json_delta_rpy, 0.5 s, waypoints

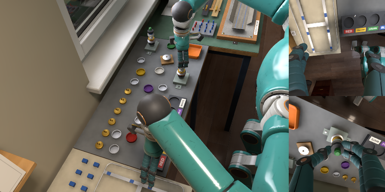R 473 8 112, 0 0 -100, -56 83 0, 19, tips 0 -19 145, 12 18 147, -12 16 147. L 331 460 175, 0 0 -100, 0 -100 0, 126, tips 0 75 145, 12 -74 147, -12 -74 147. Base. Camera 154 717 834, 39 -51 -77, -86 -50 -11

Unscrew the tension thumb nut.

{"right": {"position": {"x": -0.5, "y": 0.4, "z": 0.3}, "rotation": {"roll": -0.1, "pitch": -0.1, "yaw": 63.2}, "grip": 0.03, "thumb": {"thumb_x": 0.0, "thumb_y": 15.0, "thumb_z": -5.9}, "index": {"index_x": 0.0, "index_y": -12.3, "index_z": -4.2}, "middle": {"middle_x": 0.0, "middle_y": -10.8, "middle_z": -3.9}}, "left": {"position": {"x": -0.2, "y": -0.2, "z": 0.2}}, "base": {"forward": 0.0, "left": -0.2, "turn_left": 0.0}}
